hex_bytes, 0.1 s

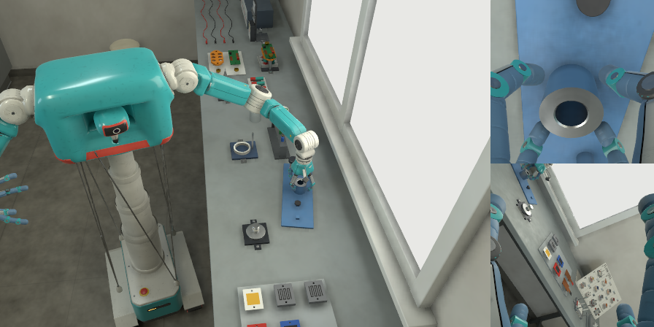R -633 888 796, 97 7 23, 24 -33 -91, 126, tips 0 -73 123, 72 0 123, 0 72 123, -72 0 123. L 222 1192 1158, -1 100 -1, -70 -1 -71, 62, tips 0 38 124, 38 0 123, 0 -38 124, -38 0 123. Base. Camera 1240, 0 68 73, 100 0 0

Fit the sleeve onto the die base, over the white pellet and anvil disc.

8008008008008008000008008008008008008008008008008008008007FF80181080080080081A800800800800800800800800800800800800800800800
